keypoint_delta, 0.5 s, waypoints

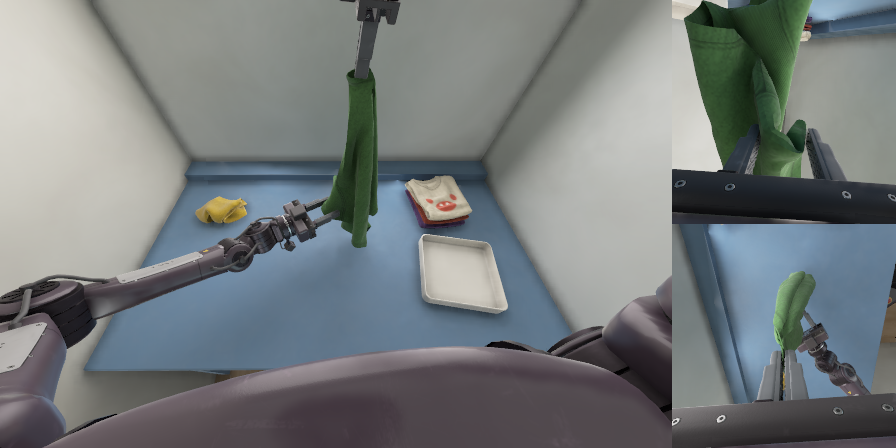R 41 138 411, -8 99 12, 0 12 -99, 2. L -16 489 419, 87 0 50, -50 0 87, 47. Base. Camera 690, 0 81 59, 100 0 0

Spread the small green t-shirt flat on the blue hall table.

R500500500500499504500500495 L500500499509501485492500516
